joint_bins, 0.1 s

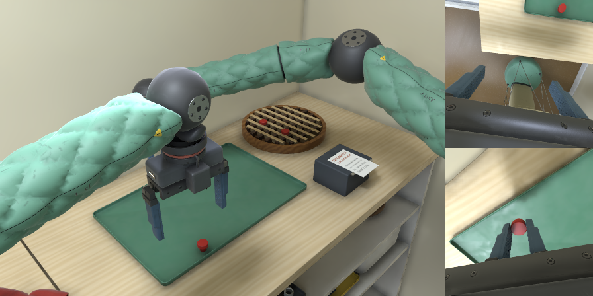R joints 104 12 -116 67 -68 75 61, 952 22 87, 0 1 -100, -22 -98 -1, 25. L joints 113 54 -86 134 -65 97 -99, 506 182 297, 0 0 -100, 0 -100 0, 110. Torso joints 608. Camera 32 442 769, 69 -48 -54, -59 -81 -4

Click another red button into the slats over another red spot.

128 135 128 130 126 128 123 0 128 128 128 128 128 128 128 255 128
